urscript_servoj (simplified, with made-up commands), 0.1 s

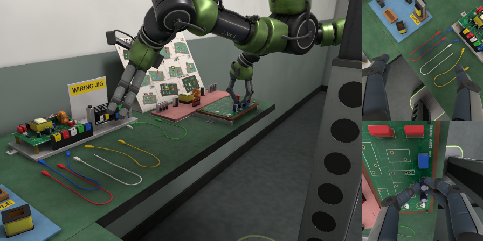R joints -30 -32 113 -19 -48 -146, 286 -125 60, -5 3 -100, -100 -8 4, 6, tips 0 -12 145, 12 12 146, -12 11 147. L joints 70 -21 127 45 -95 64, 281 489 214, 30 40 -87, 73 -68 -6, 126, tips 0 75 145, 12 -74 147, -12 -74 147. Torso joints 837. Base. Camera -206 908 418, 56 -74 -37, -80 -60 1
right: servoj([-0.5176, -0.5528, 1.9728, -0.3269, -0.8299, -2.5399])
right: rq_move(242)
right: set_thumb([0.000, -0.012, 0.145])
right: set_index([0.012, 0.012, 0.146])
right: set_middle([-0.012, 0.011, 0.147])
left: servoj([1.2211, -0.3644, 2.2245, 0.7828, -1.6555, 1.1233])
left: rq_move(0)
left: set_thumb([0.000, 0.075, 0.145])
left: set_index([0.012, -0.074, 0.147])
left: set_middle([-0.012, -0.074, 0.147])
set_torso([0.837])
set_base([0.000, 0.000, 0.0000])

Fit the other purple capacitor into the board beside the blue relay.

right: servoj([-0.5128, -0.5465, 1.9546, -0.3236, -0.8244, -2.5439])
right: rq_move(255)
right: set_thumb([0.000, 0.011, 0.133])
right: set_index([0.012, -0.006, 0.137])
right: set_middle([-0.012, -0.010, 0.137])
left: servoj([1.2202, -0.3641, 2.2257, 0.7824, -1.6558, 1.1248])
